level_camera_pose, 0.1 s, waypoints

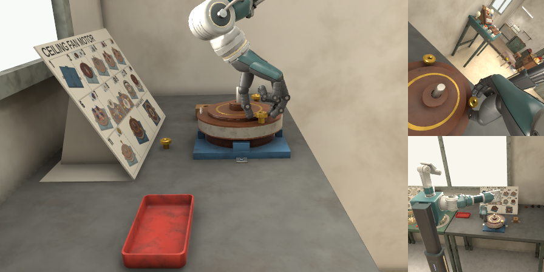R 114 233 782, 0 100 0, 99 0 12, 34, tips 15 22 125, 24 71 125, 6 72 125, -10 40 66, -21 39 59. Base. Camera 332, -1 34 94, 100 4 0
R529558445500600500599500512034t500500500i500500500m500500500r500500500l500500500 B500500500

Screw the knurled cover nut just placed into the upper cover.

R529558446500600500591500542034i500501500r500501500
